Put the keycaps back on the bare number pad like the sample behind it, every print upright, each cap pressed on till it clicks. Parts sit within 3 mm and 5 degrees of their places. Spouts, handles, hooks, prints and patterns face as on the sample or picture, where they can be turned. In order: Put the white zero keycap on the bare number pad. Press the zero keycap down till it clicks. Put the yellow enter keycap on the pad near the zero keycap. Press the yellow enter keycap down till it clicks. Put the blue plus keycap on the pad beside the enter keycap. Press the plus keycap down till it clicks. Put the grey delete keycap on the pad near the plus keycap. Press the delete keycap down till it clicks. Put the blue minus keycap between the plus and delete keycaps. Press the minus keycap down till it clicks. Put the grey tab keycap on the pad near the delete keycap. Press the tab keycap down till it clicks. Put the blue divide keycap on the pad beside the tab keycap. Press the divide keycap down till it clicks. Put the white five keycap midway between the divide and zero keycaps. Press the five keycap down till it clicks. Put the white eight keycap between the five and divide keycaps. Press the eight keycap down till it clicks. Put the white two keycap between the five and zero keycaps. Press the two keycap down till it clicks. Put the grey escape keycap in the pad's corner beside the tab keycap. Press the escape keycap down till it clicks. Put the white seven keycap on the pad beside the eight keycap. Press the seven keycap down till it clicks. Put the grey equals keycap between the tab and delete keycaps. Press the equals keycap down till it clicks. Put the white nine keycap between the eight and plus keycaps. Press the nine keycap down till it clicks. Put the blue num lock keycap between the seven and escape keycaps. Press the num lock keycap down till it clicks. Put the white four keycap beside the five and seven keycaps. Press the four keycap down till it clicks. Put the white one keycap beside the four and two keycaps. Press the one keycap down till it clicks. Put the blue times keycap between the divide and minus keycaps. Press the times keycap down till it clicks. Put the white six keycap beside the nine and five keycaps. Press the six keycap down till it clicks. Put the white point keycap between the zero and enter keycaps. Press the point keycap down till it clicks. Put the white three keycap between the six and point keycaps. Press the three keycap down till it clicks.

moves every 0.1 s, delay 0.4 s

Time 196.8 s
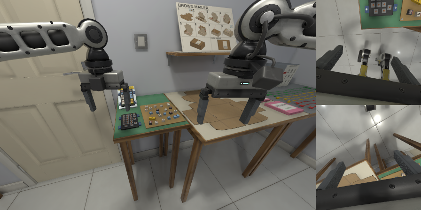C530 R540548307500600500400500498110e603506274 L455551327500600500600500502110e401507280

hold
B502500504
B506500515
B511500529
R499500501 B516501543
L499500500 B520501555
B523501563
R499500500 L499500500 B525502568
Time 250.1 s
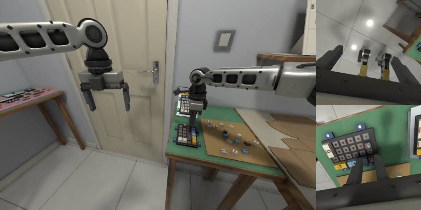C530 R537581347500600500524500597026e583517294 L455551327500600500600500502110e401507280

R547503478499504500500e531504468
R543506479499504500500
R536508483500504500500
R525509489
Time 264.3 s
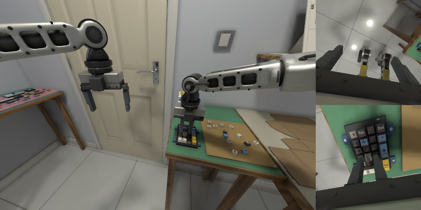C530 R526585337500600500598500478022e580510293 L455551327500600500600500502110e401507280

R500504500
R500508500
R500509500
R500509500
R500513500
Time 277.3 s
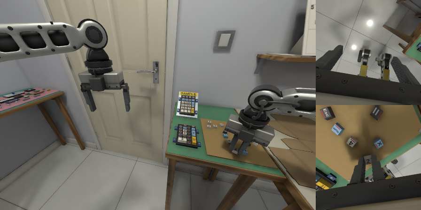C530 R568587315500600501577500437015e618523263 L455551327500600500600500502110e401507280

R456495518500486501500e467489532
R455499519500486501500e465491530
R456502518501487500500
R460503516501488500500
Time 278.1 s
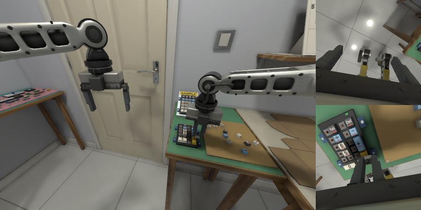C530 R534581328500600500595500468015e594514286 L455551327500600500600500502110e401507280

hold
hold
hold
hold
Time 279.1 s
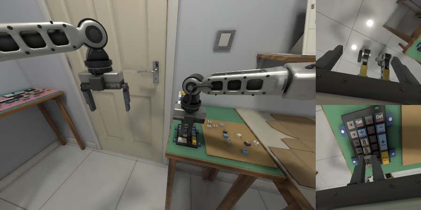C530 R525584332500600501598501478015e585516293 L455551327500600500600500502110e401507280

R500500500500500500507
hold
hold
hold
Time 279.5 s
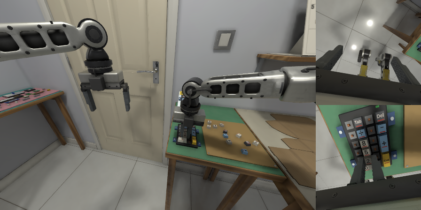C530 R525587332500600500597500478015e585517293 L455551327500600500600500502110e401507280

R500495500
R500490500
R501492500
hold
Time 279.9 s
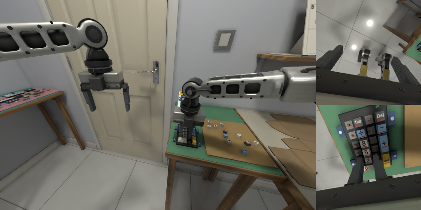C530 R525587332500600500597500478022e585517293 L455551327500600500600500502110e401507280

R500500500
hold
R500500500499500500478
hold
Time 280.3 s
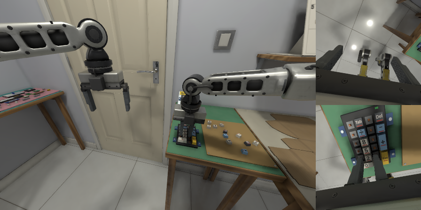C530 R525584332500600501597500478022e585516293 L455551327500600500600500502110e401507280

hold
hold
R500501500
R500504500
R500506500
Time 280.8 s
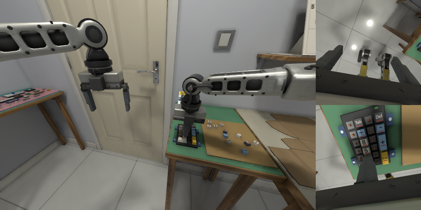C530 R525584332500600500597500478000e585516293 L455551327500600500600500502110e401507280

R500508500
R500509500
R500511500
R500514500
hold
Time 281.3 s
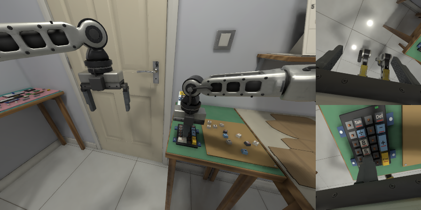C530 R525586332500600500598500478000e585517293 L455551327500600500600500502110e401507280

hold
hold
R500502500
R502491500500500500526
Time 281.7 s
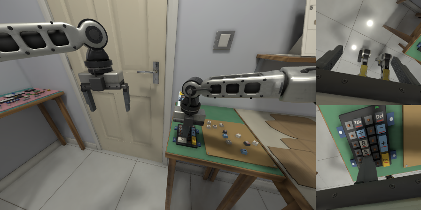C530 R525586333500600500597500478000e585517294 L455551327500600500600500502110e401507281

R513484503500503500500
R527483505500506500500
R539490508500509500500e522495485
R546496510500511500500
R549498510500511500500
R549500510500511500500
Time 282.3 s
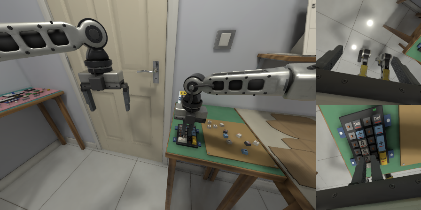C530 R528583333500600500597500476025e586516292 L455551327500600500600500502110e401507280

R549501510500512500500
R548502510500512499500
R543506508500510499500
R537509507500508500500
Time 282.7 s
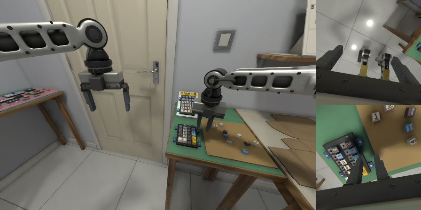C530 R547580337500600500592500461026e597516285 L455551327500600500600500502110e401507280

R526510505500506500500
R514509503
R506505502501501499500
hold
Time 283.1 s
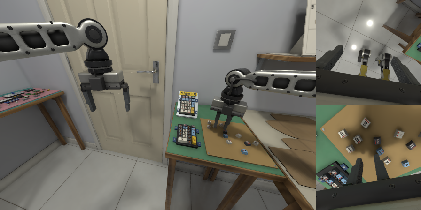C530 R568581341500600500584500446026e605519280 L455551327500600500600500502110e401507280

R500500500500500500500
hold
R499501500
R499505500
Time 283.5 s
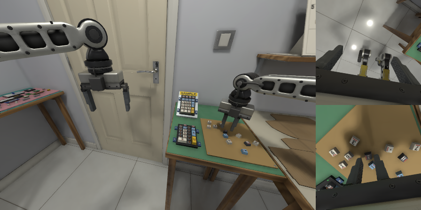C530 R575585343500600500581500441026e607522278 L455551327500600500600500502110e401507280

R499510499
R499511499e499500501
R500509500
R500504501
R500503500
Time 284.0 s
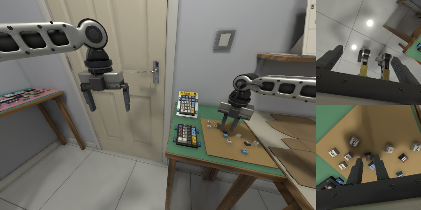C530 R575586343500600500581500441026e607522279 L455551327500600500600500502110e401507280

R500501500
hold
R500500500500500500474
R500500500
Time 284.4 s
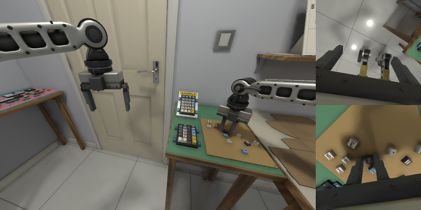C530 R575589343500600500581500441026e606522279 L455551327500600500600500502110e401507280

hold
hold
hold
hold
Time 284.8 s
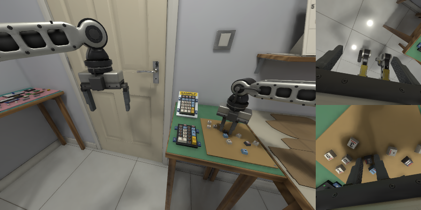C530 R575590343500600500581500441015e606522279 L455551327500600500600500502110e401507280

R500494500
R499488500500498500500
R492487502500490500500
R483490503500481500500
R472489505500470500500
R464489507500460500500
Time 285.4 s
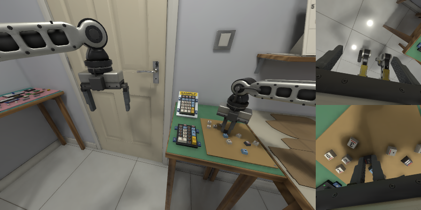C530 R575589343500600500581500441015e606522279 L455551327500600500600500502110e401507280

R460492508500455500500
R458496508500453500500
R458498508500452500500e474499519
R458500508500452500500e472499518
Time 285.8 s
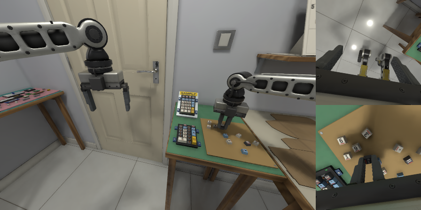C530 R568583344500600500594500467015e603520282 L455551327500600500600500502110e401507280

R457500509500452501500
R459501508500453500500
R463503507501457500500
R468505506501464501500
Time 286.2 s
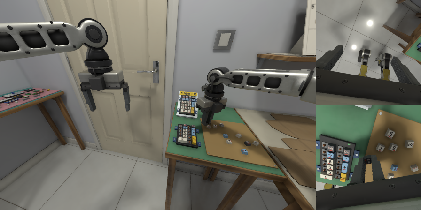C530 R550581347500600500593500537015e592520290 L455551327500600500600500502110e401507280

R478506504500475501500
R487505503500485500500
R495503502500493500500
hold
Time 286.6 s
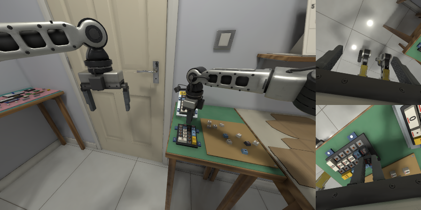C530 R531581350500600500547500588015e579522297 L455551327500600500600500502110e401507280

hold
hold
R500504499
R500507499
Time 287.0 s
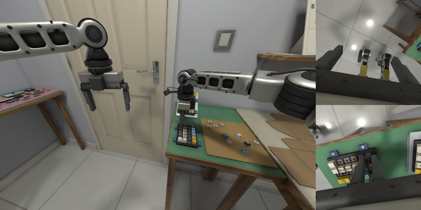C530 R525583352500600500522500598015e574524299 L455551327500600500600500502110e401507280

R501508499
R501506500
R500504500
R500502500500500500510
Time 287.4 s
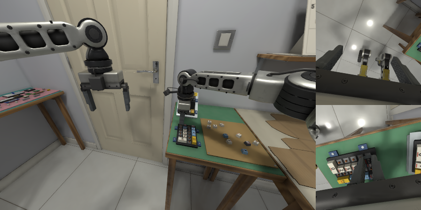C530 R525584352500600500522500598015e574524299 L455551327500600500600500502110e401507280

R500501500500500500507
hold
hold
R499499500
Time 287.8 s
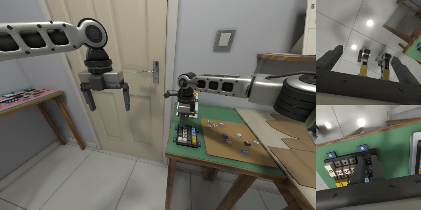C530 R525587352500600500522500598015e574525299 L455551327500600500600500502110e401507280

R499494500
R500490500
R500492500
hold
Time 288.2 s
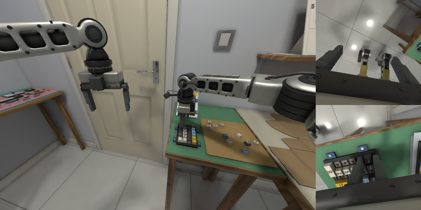C530 R525587352500600500522500598022e574525299 L455551327500600500600500502110e401507280

hold
hold
R500501500500500500478
hold
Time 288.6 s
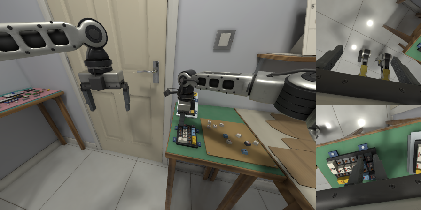C530 R525584352500600500522500598022e574524299 L455551327500600500600500502110e401507280

R500500500
hold
R500501500
R500505500
R500508500
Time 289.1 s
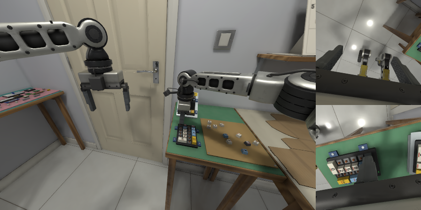C530 R525584352500600500522500598000e574524299 L455551327500600500600500502110e401507280

R500509500
R500509500
R500513500
R501514500
hold
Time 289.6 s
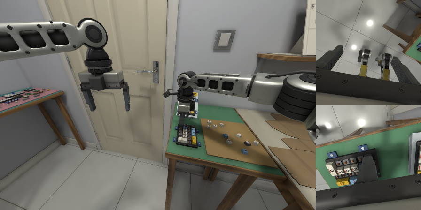C530 R525586352500600500522500598000e574525299 L455551327500600500600500502110e401507280

hold
R500515500
R500517500
hold
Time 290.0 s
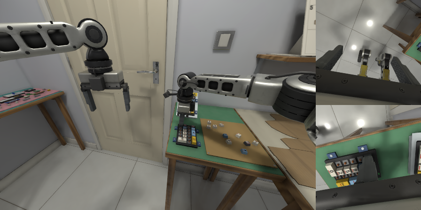C530 R525586352499600501522499598000e574525300 L455551327500600500600500502110e401507281

hold
R501504500
R503493499499500500526
R514485495500504500500e513488493
R527482489500509500500
R539488486500512500500
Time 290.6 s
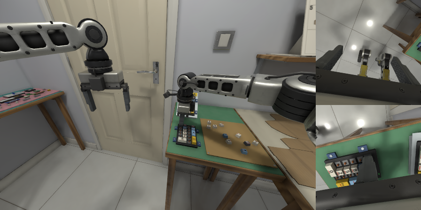C530 R525586352500600501522499598000e574526300 L455551327500600500600500502110e401507281

R546495484500514500500
R549498482500515500500
R549499482500515500500
R549500482499515500500
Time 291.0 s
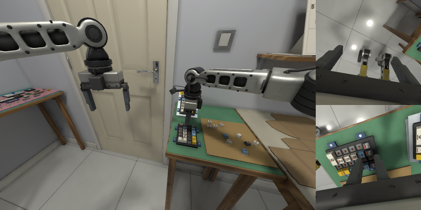C530 R533581349500600500531500595026e580522297 L455551327500600500600500502110e401507280

R549500483499515500500e531501471
R549500483500515499500
R548501482500515499500
R549502482499515500500
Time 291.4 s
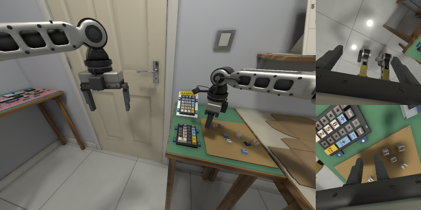C530 R555580341500600501552500586026e598521286 L455551327500600500600500502110e401507280

R548502483500514500500
R544505484500513500500
R537509486499511500500
R526510491499508499500
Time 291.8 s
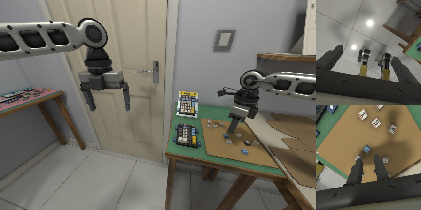C530 R577580334500600500570500571026e612523273 L455551327500600500600500502110e401507280

R514509495500505499500
R506506498
hold
hold
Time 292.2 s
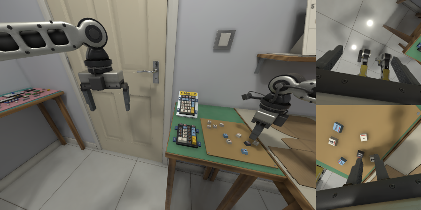C530 R595583327500600500582500557026e620528261 L455551327500600500600500502110e401507280

hold
R500504500500499500500
R500509500500498500500
R500511500
R500509500e500499500
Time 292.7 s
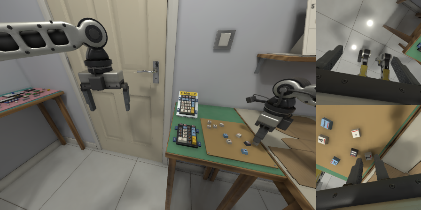C530 R597585327500600500584500555026e621529258 L455551327500600500600500502110e401507280

R500506500
hold
R500501500
R500500500500500500474
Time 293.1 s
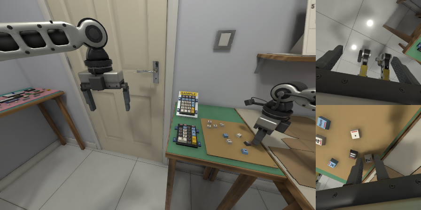C530 R598588326500600500583500556026e621530259 L455551327500600500600500502110e401507280

hold
hold
hold
hold
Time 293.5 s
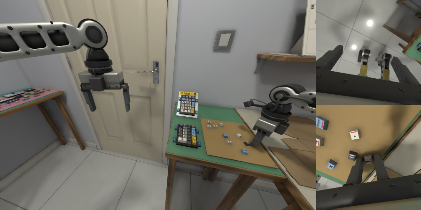C530 R597590327500600500583500556026e621530259 L455551327500600500600500502110e401507280

hold
R500494500
R499488501500501500500
R490488502500509500500
R478490505500520500500
R466489508500531500500
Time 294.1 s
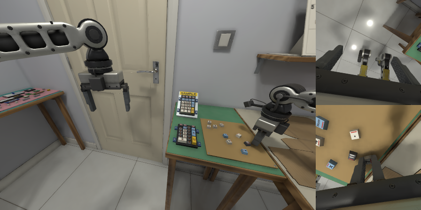C530 R597589326500600500583500556015e621530259 L455551327500600500600500502110e401507280

R456488510500540500500e485486524
R449492511500546500500e481484527
R447496512500549500500e477486530
R448498513500550501500e474489531
